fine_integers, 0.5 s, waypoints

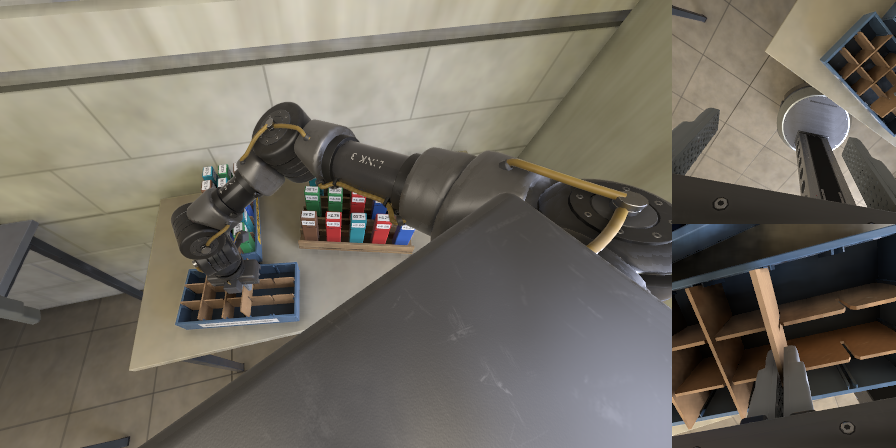R 444 25 928, 1 -1 -100, -51 -86 0, 2. L 429 330 1238, 0 0 -100, 0 -100 0, 110. Base. Head -35 57. Camera 106 -40 1619, 44 -31 -84, -57 -82 0
44415,2520,92843,30232,-8268,139,244,42927,32983,123767,31414,4,14,11000,0,0,0,-6050,10008

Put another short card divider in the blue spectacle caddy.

44400,2467,87924,30265,-8269,137,44,43048,33001,123715,31413,3,-2,11000,-5,0,0,-6047,10008
